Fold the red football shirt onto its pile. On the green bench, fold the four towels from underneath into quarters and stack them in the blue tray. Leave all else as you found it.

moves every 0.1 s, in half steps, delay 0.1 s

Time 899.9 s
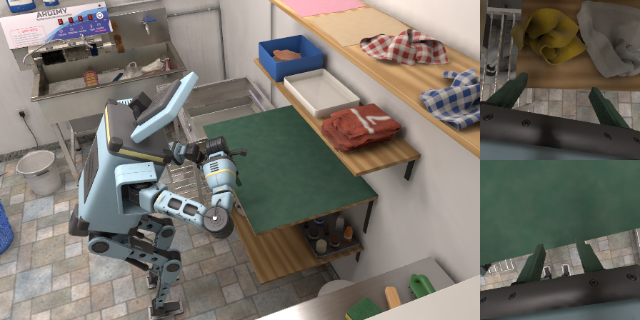C539 R482781558533594510529500404049e467760482 L448863663551585515516508402093e347830675

L527538494507510503493
L531538493507514505500
L533532493508516508493
L531528493507518513500
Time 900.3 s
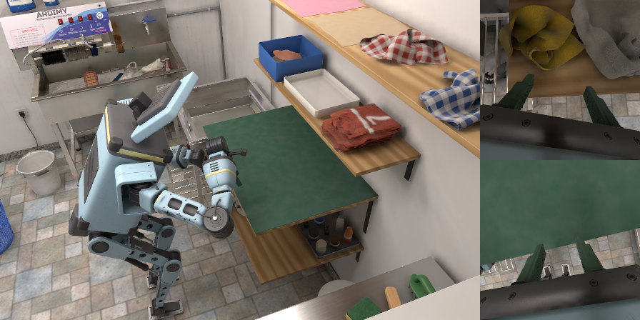C539 R482781558533594510529500404049e467760482 L454871662550585515507514401075e352831674

L534524494507520513494
L534522494507522515500
L532518495505522515496
L528514496505516511500
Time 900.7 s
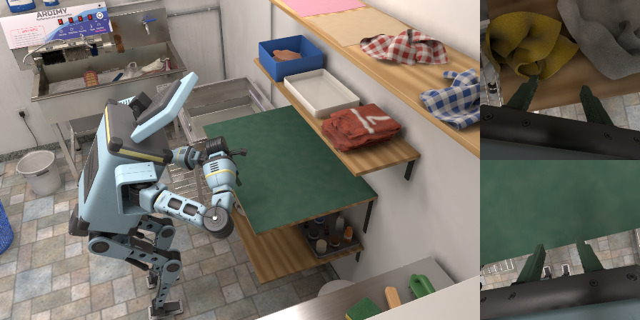C539 R482781558533594510529500404049e467760482 L462876661543589513490519402064e363830674

L520510498504512507500
L510506498
L502502500500502502500
hold
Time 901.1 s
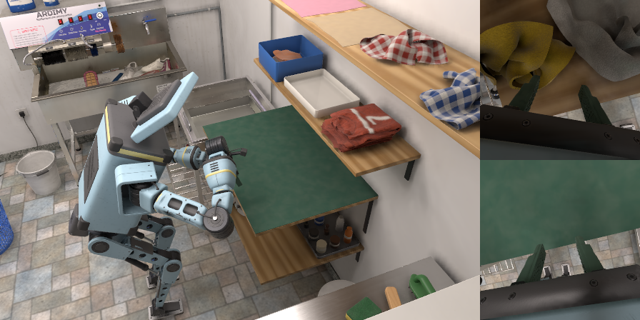C539 R482781558533594510529500404049e467760482 L465878660539591512482520404064e369829675

hold
L506500501498504502500
L513502501499510504495
L519504502497516507500
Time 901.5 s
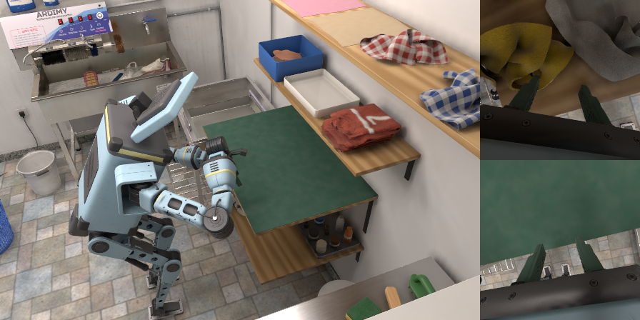C539 R482781558533594510529500404049e467760482 L466878660538592511480520404062e370829675

L523506501496520509496
L527506500494522512500
L527506500494522512497
L527506500496522511500
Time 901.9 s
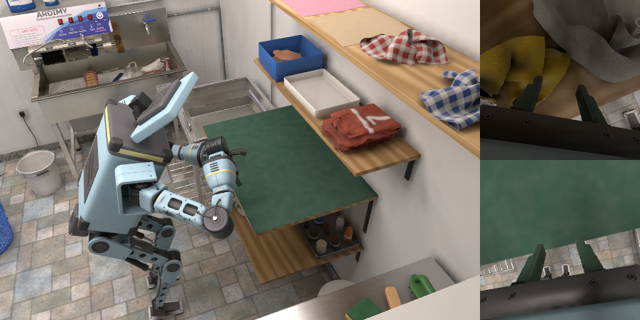C539 R482781558533594510529500404049e467760482 L471880660532595503464515408052e377826677

L527506500496522511496
L525506501494522512500
L523508501494522510500
L521512501496520509500
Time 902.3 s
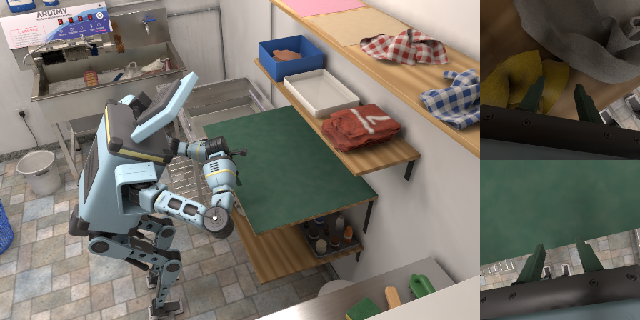C539 R482781558533594510529500404049e467760482 L477881661524597494449508415048e387822677

L518516500497514507500
L510520500499508504500
L502522502500502502497
hold
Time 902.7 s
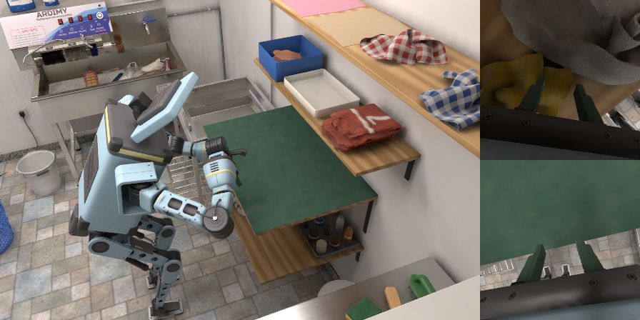C539 R482782558533594510529500404049e467760482 L480885661519598491441504420047e393820675

L500504500
hold
hold
hold
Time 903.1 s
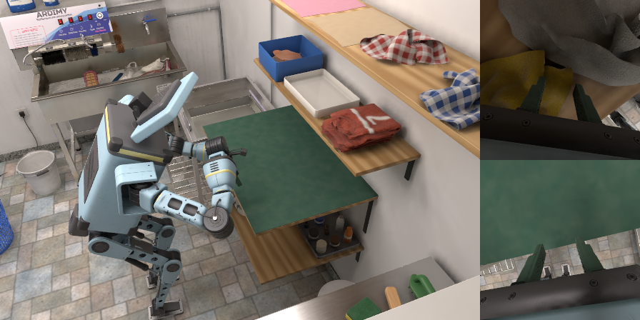C539 R482781558533594510529500404049e467760482 L480886661519598491441504419045e394820675

hold
hold
hold
hold
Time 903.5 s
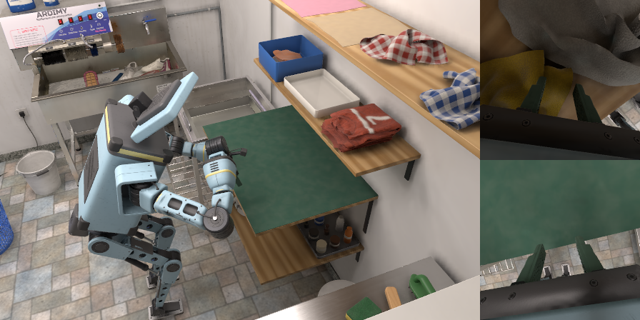C539 R482781558533594510529500404049e467760482 L480886661519598491441504419045e394820675

hold
hold
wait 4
L500496498
L497492497500500500497
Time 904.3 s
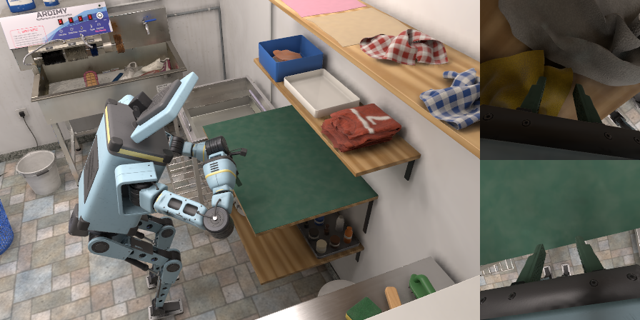C539 R482781558533594510529500404049e467760482 L480886661519598491441504419045e394820675

L495492495
L492494492500500498496
L494502493
L495508495500500500500
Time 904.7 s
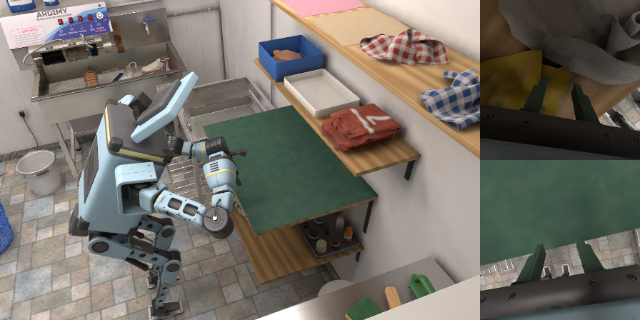C539 R482782558533594510529500404049e467760482 L479884660520598491441504419040e392820675

L497514497
L499518496
L500520498
L500520500
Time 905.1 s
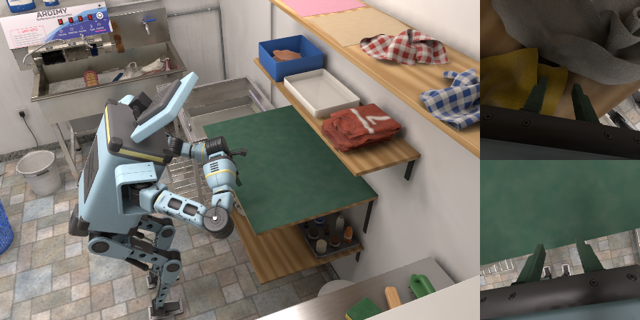C539 R482782558533594510529500404049e467760482 L478887659520598491441505419040e392821675

L500518500
L500512500
L500510500
hold
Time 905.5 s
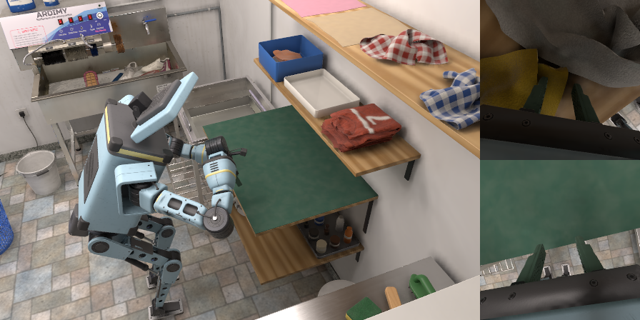C539 R482781558533594510529500404049e467760482 L478890659520598491441505419040e392821674

hold
L498506500
L498504500498500502496
hold
L500504502500500500494
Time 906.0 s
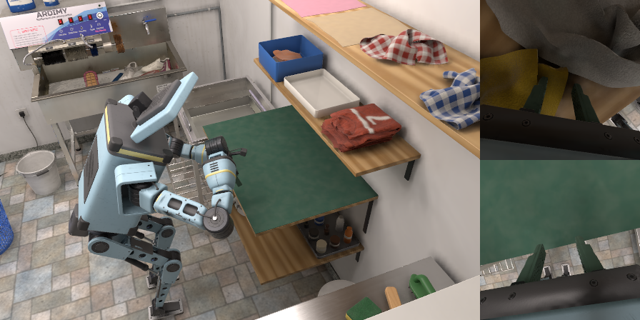C539 R482781558533594510529500404049e467760482 L478890659520598492441505419038e392821674

L501504504
L501504504500500500495
L503504505
L503504505500500500495
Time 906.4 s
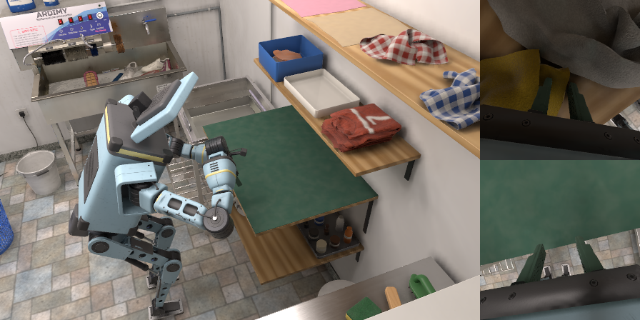C539 R482781558533594510529500404049e467760482 L479890660520598492441506419027e392821674

L503502505502500500500
L501502506502500500496
L501502506502500500500
L501502506502500500496
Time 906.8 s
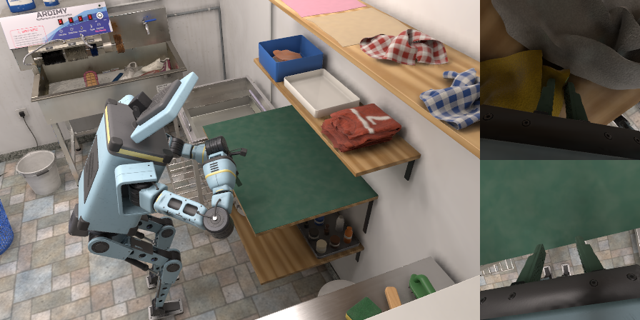C539 R482781558533594510529500404049e467760482 L479890660521598493441507419018e393821674

L503502505502498498500
L503502505502498498493
L504502507502500500493
L506502507
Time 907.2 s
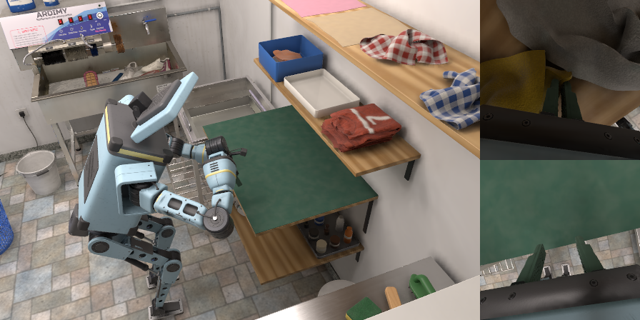C539 R482781558533594510529500404049e467760482 L480890661522597495442509419004e393821674

hold
hold
hold
L498498502
L497492505
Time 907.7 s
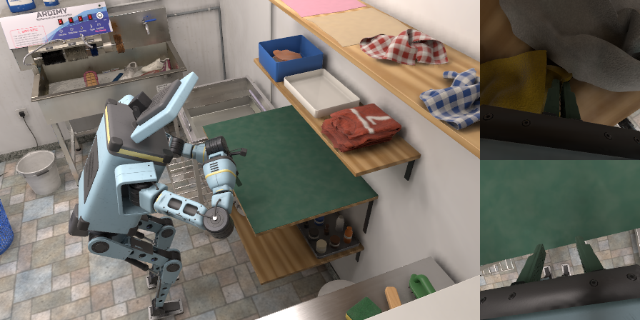C539 R482781558533594510529500404049e467760482 L481890662522597495442509419004e394821674

L493488506500500500495
L491484506
L490484508
L488484511
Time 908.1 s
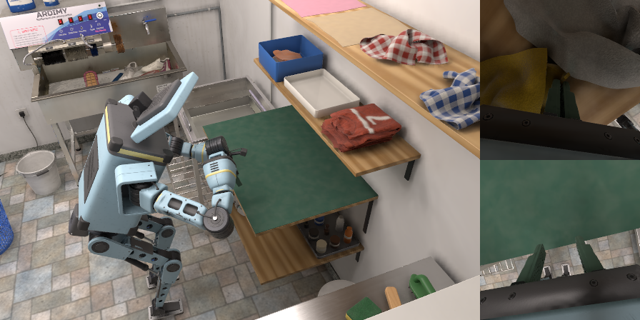C539 R482781558533594510529500404049e467760482 L479888663522597495442509419003e392821676

L488486511
L487488513
L488490519
L489494523
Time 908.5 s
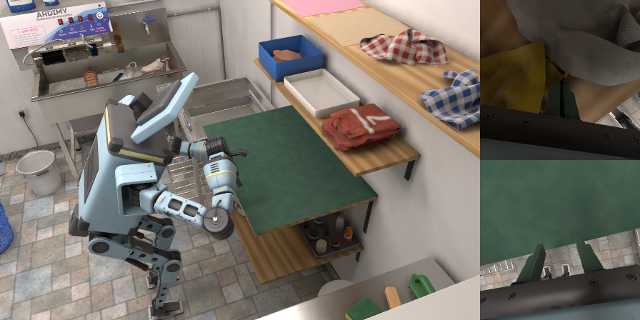C539 R483782557533594510529500404049e467760481 L477884663522597494441509420003e389821678

L492498526
L492500526
hold
hold
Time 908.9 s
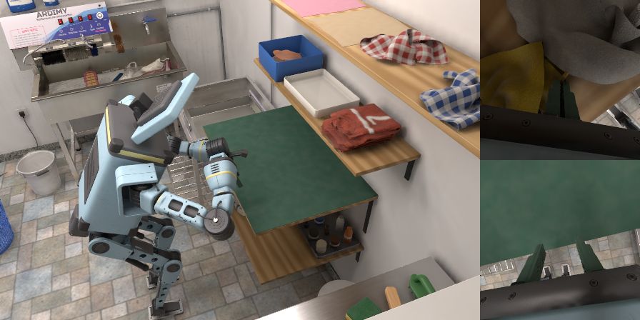C539 R483782556533594510529500404049e467760481 L477883663522597494441508420003e389821678

hold
L493502524502496500500
L496504517
L496506511502496502500
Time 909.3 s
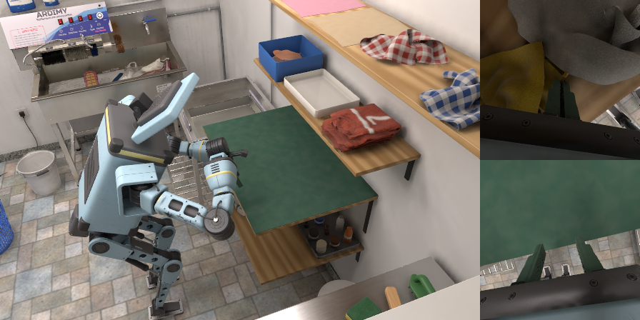C539 R483782557533594510529500404049e467760482 L477883663523597494441509419003e388821678

R497498507 L495506505
L497506503
hold
hold
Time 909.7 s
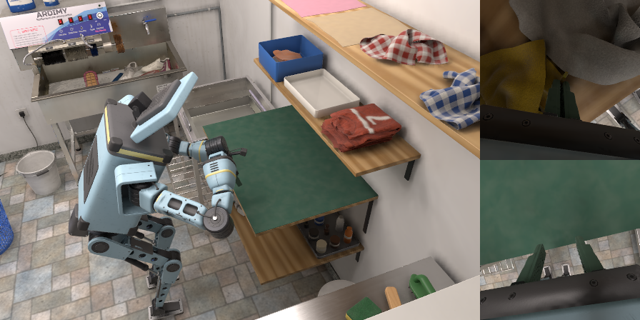C539 R482782558533594510529500404049e467760482 L476884663522597496443509419003e389821678

hold
hold
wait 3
L502502500
hold
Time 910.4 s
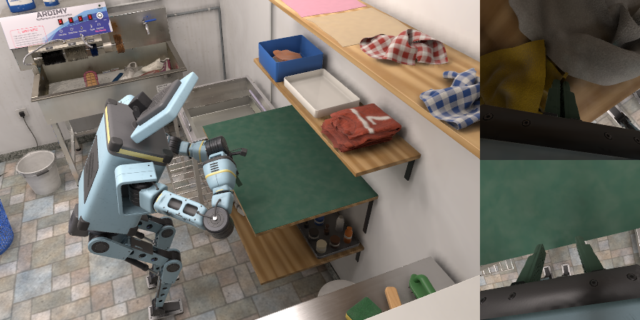C539 R482781558533594510529500404049e467760482 L476884663522597496443509419003e389821678

hold
hold
hold
L500498500e496510484
Le493518469
